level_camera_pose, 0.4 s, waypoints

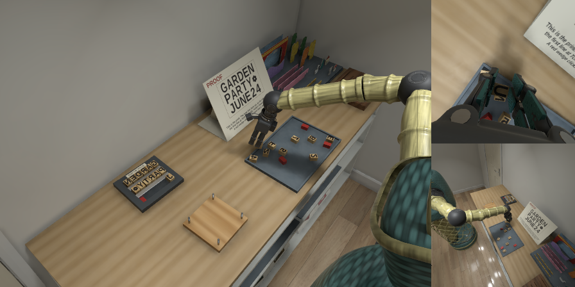R 183 1049 1076, -20 97 11, 36 -3 93, 31. Base. Camera 1149, 0 71 71, 100 -1 0
R546762519480597511536497593031 B500500500

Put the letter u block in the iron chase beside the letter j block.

R516763505476597497501503600023
